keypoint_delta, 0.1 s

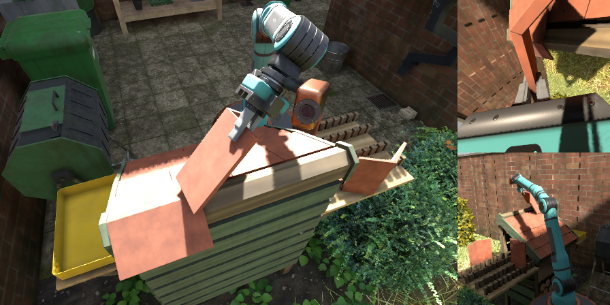R 19 403 399, -56 67 -49, 66 71 24, 11. Base. Camera 1630, 0 75 66, 100 0 0

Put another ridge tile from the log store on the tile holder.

R507490504498500503489492501
